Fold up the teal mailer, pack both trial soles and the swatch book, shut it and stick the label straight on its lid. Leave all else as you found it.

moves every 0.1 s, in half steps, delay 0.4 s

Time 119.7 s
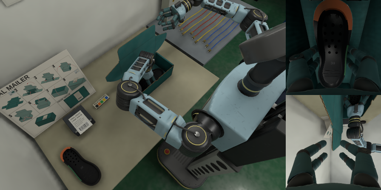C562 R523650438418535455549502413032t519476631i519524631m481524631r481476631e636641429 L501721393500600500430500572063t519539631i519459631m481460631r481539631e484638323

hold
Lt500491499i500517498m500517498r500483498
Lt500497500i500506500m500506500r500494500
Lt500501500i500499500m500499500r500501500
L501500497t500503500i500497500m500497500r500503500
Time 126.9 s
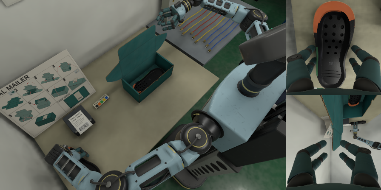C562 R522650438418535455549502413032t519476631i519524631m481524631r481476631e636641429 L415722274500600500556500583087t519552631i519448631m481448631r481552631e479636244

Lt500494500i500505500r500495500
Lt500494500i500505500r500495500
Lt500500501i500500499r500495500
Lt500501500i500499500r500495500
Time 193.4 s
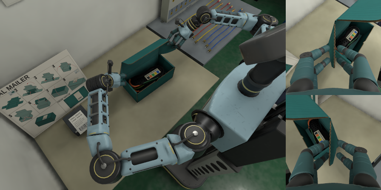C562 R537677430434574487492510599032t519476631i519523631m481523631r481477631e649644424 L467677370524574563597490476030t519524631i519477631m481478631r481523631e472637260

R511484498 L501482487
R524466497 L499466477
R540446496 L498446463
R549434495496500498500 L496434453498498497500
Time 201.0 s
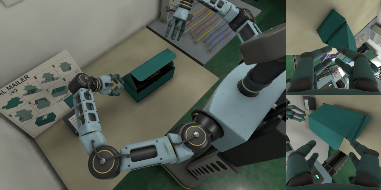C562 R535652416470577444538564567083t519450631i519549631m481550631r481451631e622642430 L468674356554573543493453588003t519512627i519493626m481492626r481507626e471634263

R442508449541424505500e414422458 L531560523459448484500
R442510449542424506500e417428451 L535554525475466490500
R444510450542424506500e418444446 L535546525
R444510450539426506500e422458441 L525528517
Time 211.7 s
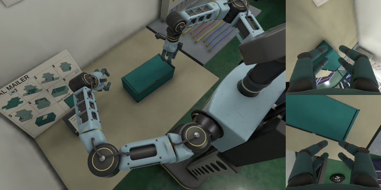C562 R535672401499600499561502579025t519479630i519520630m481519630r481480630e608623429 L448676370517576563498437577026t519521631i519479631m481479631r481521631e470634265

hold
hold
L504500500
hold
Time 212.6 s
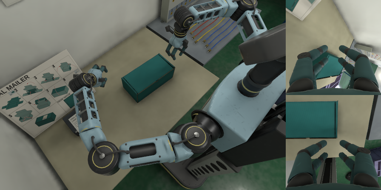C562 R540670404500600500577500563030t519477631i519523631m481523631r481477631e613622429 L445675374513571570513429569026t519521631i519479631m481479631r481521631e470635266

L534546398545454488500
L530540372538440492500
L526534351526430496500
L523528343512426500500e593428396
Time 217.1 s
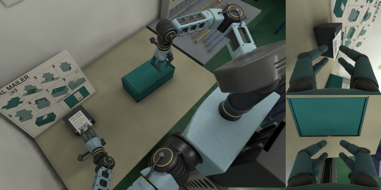C562 R521670385500600500577500563030t519477631i519523631m481523631r481477631e593622410 L425709311445531578483405525026t519521631i519479631m481479631r481521631e467638215

Lt500496500i500505500m500505500r500495500
hold
Lt500496500i500505500r500495500
Lt500496500i500505500m500505500r500495500
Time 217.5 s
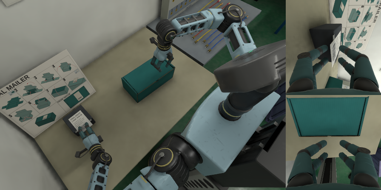C562 R521670385500600500577500563030t519477631i519523631m481523631r481477631e593622410 L423709313445531578482405525026t519521631i519479631m481479631r481521631e466639216

Lt500496500i500505500m500505500r500495500
Lt500496500i500505500r500495500
Lt500496500i500505500m500505500r500495500
Lt500496500i500505500m500505500r500495500
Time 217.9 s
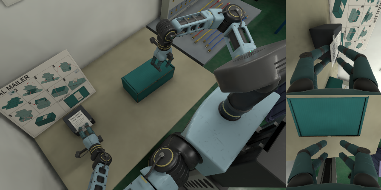C562 R521670385500600500577500563030t519477631i519523631m481523631r481477631e593622410 L423709313445531578482405525016t519517631i519484631m481484631r481516631e466639216

Lt500496500i500505500r500495500
Lt500496500i500505500m500505500r500495500
Lt500496500i500505500m500505500r500495500
Lt500496500r500499500
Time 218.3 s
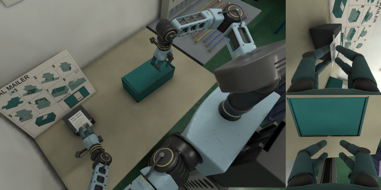C562 R521670385500600500577500563030t519477631i519523631m481523631r481477631e593622410 L423709313445531578482405525006t519512631i519490631m481489631r481510631e466639216

Lt500499500i500502499m500502499r500497499
Lt500497498i500507496m500506496r500492496
Lt500494497i500512494m500511495r500487494
Lt500492496i500513493m500513494r500485493
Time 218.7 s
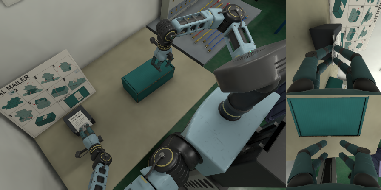C562 R521670385500600500577500563030t519477631i519523631m481523631r481477631e593622410 L423708313445531578482405525000t519508631i519493632m481493632r481507632e466639216

hold
Lr500486493
Li500512494
hold
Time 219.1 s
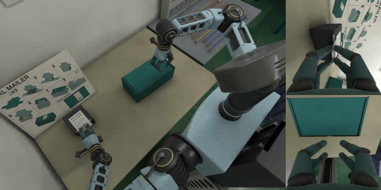C562 R521670385500600500577500563030t519477631i519523631m481523631r481477631e593622410 L423708313445531578482405525000t519507631i519495631m481494631r481506631e466639216

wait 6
L502496499
L503484498
L507470496
L512446490
L520426483
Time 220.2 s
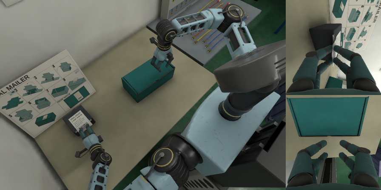C562 R521670385500600500577500563030t519477631i519523631m481523631r481477631e593622410 L423708313445531578482405525000t519507630i519495631m481494631r481506631e466639216

L524412478
L529408475
L529410475e558450456
L529414475e561454459
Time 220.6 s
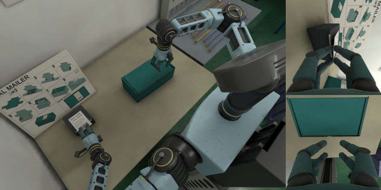C562 R521670385500600500577500563030t519477631i519523631m481523631r481477631e593622410 L424703312445531577482405526000t519507630i519495630m481494631r481506631e469634212

L524428478
L520446483
L512468490
L507484496
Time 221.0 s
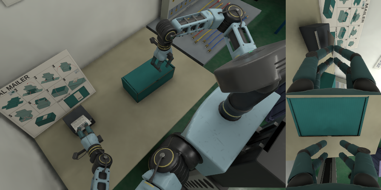C562 R521670385500600500577500563030t519477631i519523631m481523631r481477631e593622410 L428690308445531577482405526000t519507630i519495630m481494631r481506631e476627207

hold
hold
hold
B500499499
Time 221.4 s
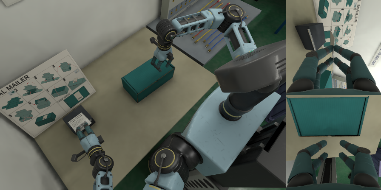C562 R521670385500600500577500563030t519477631i519523631m481523631r481477631e593622410 L431680305445531577482405526000t519507630i519495630m481494631r481506631e484621202

B498491493
B494477482
B490464473
B490462471
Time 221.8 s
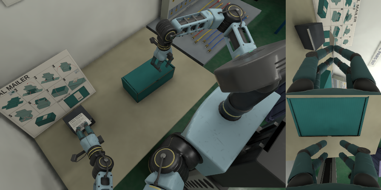C562 R521670385500600500577500563030t519477631i519523631m481523631r481477631e593622410 L431680305445531578482405525000t519507630i519495630m481494631r481506631e484621202

B492471478
B496486490
hold
hold
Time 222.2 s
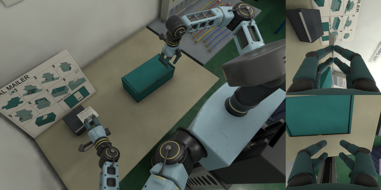C562 R535670392500600500581500559030t519477631i519523631m481523631r481477631e606622413 L441680318449531581484405526000t519507630i519495630m481494631r481506631e488621210

hold
hold
hold
hold
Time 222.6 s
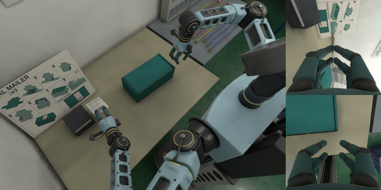C562 R542670396500600500582500557030t519477631i519523631m481523631r481477631e617622415 L446680324451531582484405527000t519507630i519495630m481494631r481506631e492622217

hold
Lt500494497i500511495r500486492
hold
hold
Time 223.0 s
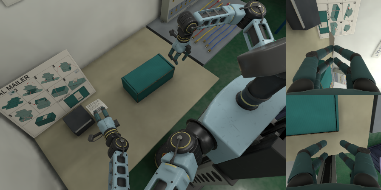C562 R544670396500600500582500557030t519477631i519523631m481523631r481477631e617622415 L448679324451531582485405527000t519507630i519495630m481494631r481506631e491621217

hold
R493504512501498502500 L508498516
R478510526504498502500 L511500536
R459520547506496506500 L519500566
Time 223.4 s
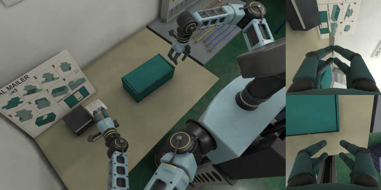C562 R543670396500600500582500557030t519477631i519523631m481523631r481477631e617622415 L447680324451531582485405527000t519507630i519495630m481494631r481506631e492621217

R442526565509494506500 L526498590
R432532579510494508500 L537498607
R426534585513492509500 L547498615
R428534584514492510500 L554498615
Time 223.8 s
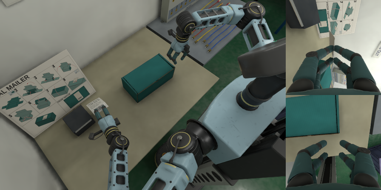C562 R540672400499600502582500558030t519477631i519523631m481523631r481477631e615623415 L448680329451531582485405527000t519507630i519495630m481494631r481506631e487623220

R430532580514492510500 L562498612500502500500
R443526567511494510500 L570498610
R458520553510496508500 L577498605
R475512532 L584498598e469578619
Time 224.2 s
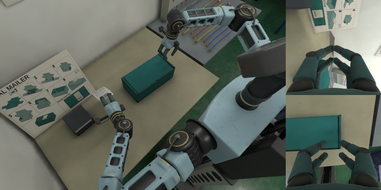C562 R528677413495600507579500561030t519477631i519523631m481523631r481477631e607625415 L454680348451531582485405527000t519507630i519495630m481494631r481506631e475634232

L592498593e479572623
L599498584e490566625
L604498578500502500500
L611498569
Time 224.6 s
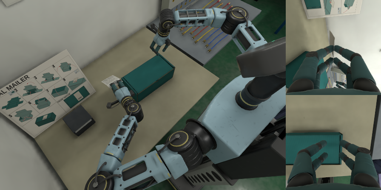C562 R519681423491599511577500563030t519477631i519523631m481523631r481477631e601627413 L466680366452531582485405527000t519507630i519495630m481494631r481506631e468649249

L615498562
L620498551
L622498543
L623498533
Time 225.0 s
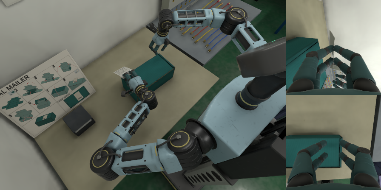C562 R519681423490599512577500563030t519477631i519523631m481523631r481477631e601628413 L482680379452531582485405527000t519507630i519495630m481494631r481506631e467660270

L618498525
L598498516500502500500
L575500509
R501498497 L543498504
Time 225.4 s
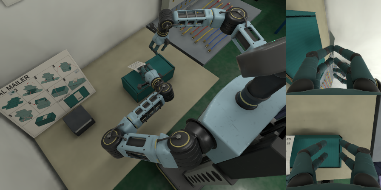C562 R519681424490599512577500563030t519477631i519523631m481523631r481477631e601628413 L502680388452531582485405527000t519507630i519495630m481494631r481506631e474669289

hold
L506498498
hold
hold
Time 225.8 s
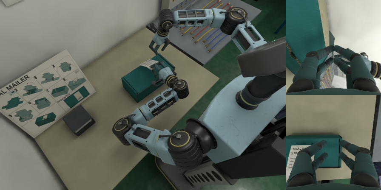C562 R519681424490599512577500563030t519477631i519523631m481523631r481477631e601628413 L516680390453531582485405527000t519507630i519495630m481494631r481506631e481673300

hold
hold
L498500497t500493497i500510496r500486493
hold
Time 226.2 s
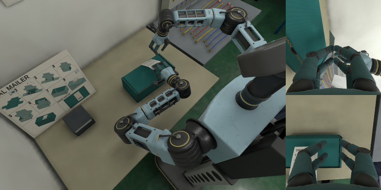C562 R519681424490599512577500563030t519477631i519523631m481523631r481477631e601628413 L517680390453531583485405527000t519507630i519495630m481494631r481506631e482673300

hold
hold
L502498499
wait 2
L500504500
L500510500
L498520501
L497528502
